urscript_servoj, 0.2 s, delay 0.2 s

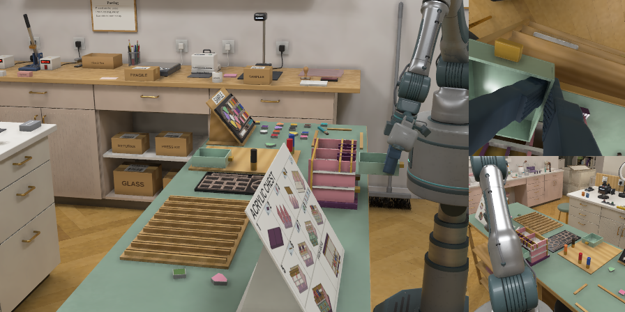R joints -76 34 111 -21 32 86, 201 501 946, 20 3 -98, -14 99 0, 2. Torso joints 235. Base. Camera 72 2250 1522, 31 -90 -30, -95 -33 -1
servoj([-1.3318, 0.5903, 1.9455, -0.3703, 0.5554, 1.5071])
rq_move(250)
set_torso([0.235])
set_base([0.000, 0.000, 0.0000])

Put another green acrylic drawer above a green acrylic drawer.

servoj([-1.3023, 0.6002, 1.9221, -0.3627, 0.5636, 1.4695])
rq_move(255)
set_base([0.000, 0.000, -0.0001])
